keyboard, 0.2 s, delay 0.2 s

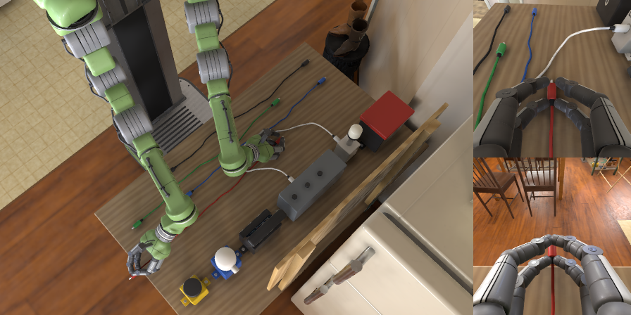R -324 1418 216, -59 57 -57, -69 0 72, 0, tips 18 -4 145, 18 4 145, -18 9 147, -18 -9 146. L 115 1442 652, 57 62 54, 68 0 -73, 7, tips 18 12 146, 18 -12 146, -18 -11 146, -18 11 146. Base. Camera 1469, -1 92 38, 100 2 0

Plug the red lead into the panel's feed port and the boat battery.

L> x6 thumb 0 -4 0 index 0 3 0 middle 0 5 -1 ring 0 -4 -1
